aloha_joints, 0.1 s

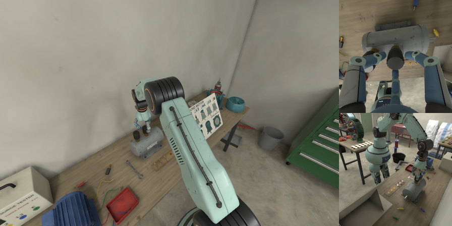R joints 15 48 72 1 57 112, 598 -163 204, 0 0 -100, -61 -79 0, 49, tips 0 -33 147, 28 16 147, -29 16 146. Torso joints 322. Base. Camera 30 151 826, 57 -54 -62, -69 -73 0
[0.265, 0.833, 1.255, 0.019, 0.992, 1.957, 0.35, 0.000, -0.033, 0.147, 0.028, 0.016, 0.147, -0.029, 0.016, 0.146, 0.322, 0.000, 0.000, 0.000]

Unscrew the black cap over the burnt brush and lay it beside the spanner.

[0.267, 0.835, 1.250, 0.021, 0.998, 2.001, 0.35, 0.000, -0.033, 0.147, 0.028, 0.017, 0.146, -0.029, 0.017, 0.146, 0.322, 0.000, 0.000, 0.000]
